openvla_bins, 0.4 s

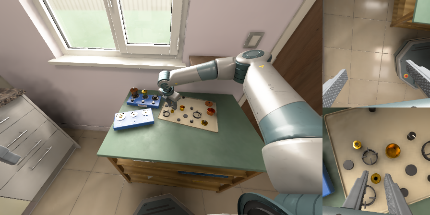R 80 -6 751, 23 51 83, 73 47 -49, 35. L -505 160 308, 0 73 69, 99 -11 12, 128. Base. Head -10 43. Camera 1354, 0 -73 -69

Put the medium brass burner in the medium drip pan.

128 129 129 127 130 131 70 128 128 128 128 128 128 255 128 128 128 128 128
